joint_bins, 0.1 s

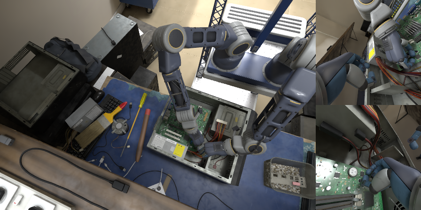R joints 53 61 48 118 -45 6 -36, 649 -148 14, 0 0 -100, 60 80 0, 0, tips 15 31 91, 16 48 92, 5 36 62, -8 34 55. L joints -20 39 -8 110 -73 -41 24, 718 -108 134, 31 -18 -94, -28 92 -26, 6, tips 15 -26 90, 15 -53 91, 5 -37 62, -8 -34 55. Torso joints 499. Camera 854 -217 959, -31 -19 -93, -36 93 -7

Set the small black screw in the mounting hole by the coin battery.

129 127 129 129 128 128 128 0 128 128 128 128 128 128 128 128 128 128 128 128 128 128 128 128 128 128 128 19 128 128 128 128 128 128 128 128 128 128 128 128 128
